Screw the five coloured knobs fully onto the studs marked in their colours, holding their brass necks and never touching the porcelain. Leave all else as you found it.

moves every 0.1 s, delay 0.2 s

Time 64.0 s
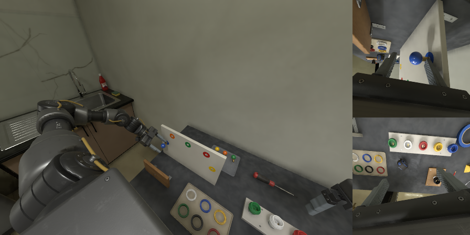C536 R601594271500600500595500468110e621497218 L480640366575563479539483590064e387563342 E540536

L494514503
L502509499
L506501495
L509496493
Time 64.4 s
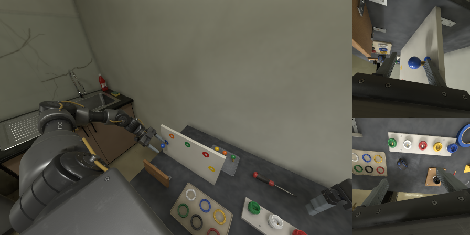C536 R601594271500600500595500468110e621497218 L478643368575562478540484590064e388565342 E540536

L511492492
L511491491
L507491494
L501494498
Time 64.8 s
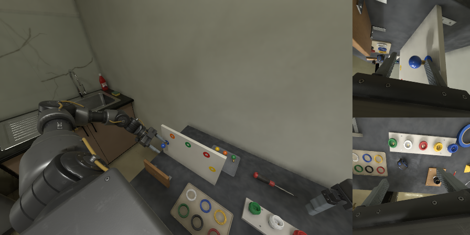C536 R601594271500600500595500468110e622496218 L479642367575563479539483591064e388564341 E540536

L494503504
L490512507
L494514503
L502509499
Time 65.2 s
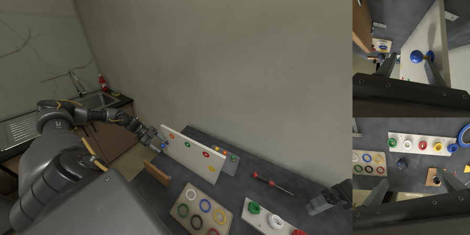C536 R600594271500600500595500468110e621497218 L479640367575563478540483590064e387563342 E540536

L506501496
L509496493
L511493492
L511491491
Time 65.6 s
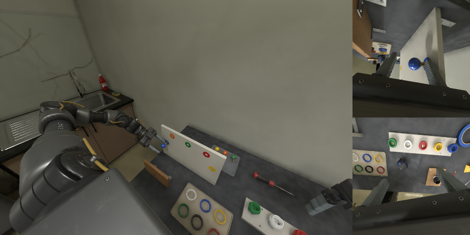C536 R601594271500600500595500468110e622497218 L479643368575562479540483590064e388565342 E540536

L506492494
L501494498
L495503503
L491511507
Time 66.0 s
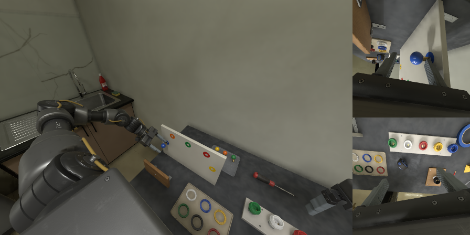C536 R601594271500600500595500468110e622497218 L480640366575563479539483590064e387563341 E540536

L494514504
L501509499
L506501495
L508497493
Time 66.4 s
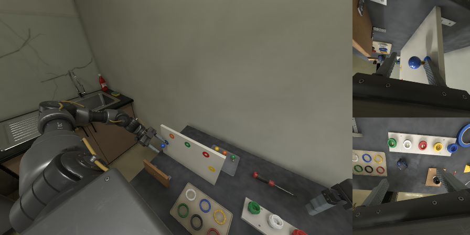C536 R601594271500600500595500468110e621496218 L478643368575562478540484590064e388565342 E540536

L508496493
hold
hold
hold
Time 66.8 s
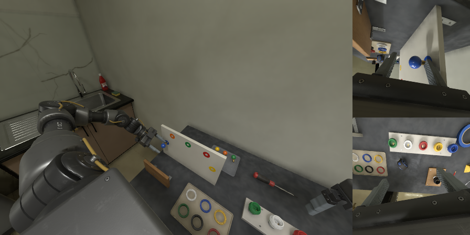C536 R601594271500600500595500468110e622496218 L479642367575562479539483590064e388564341 E540536

hold
L507497494499502500500
L509494492
L506492494
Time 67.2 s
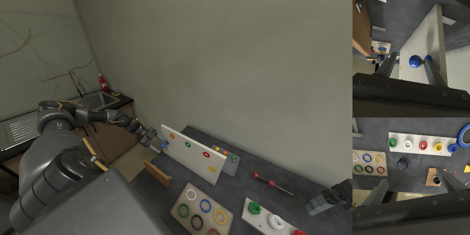C536 R601594271500600500595500468110e622497218 L479642367575562479539483591064e388564342 E540536

L501495498
L495503503
L491511506
L494513503
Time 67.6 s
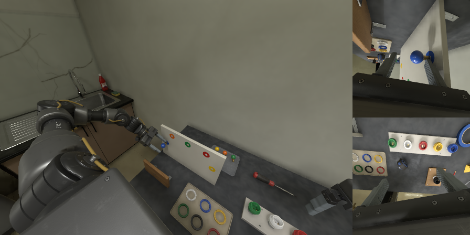C536 R601594271500600500595500468110e621497218 L480639366575562478540484590064e387563342 E540536

L501510499
L506502495
L509497493
L511492491
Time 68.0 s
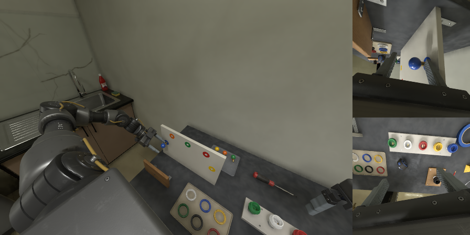C536 R601594271500600500595500468110e622496218 L478643368575562478540483590064e388565342 E540536

L511491491
L506492494
L501495498
L494504503
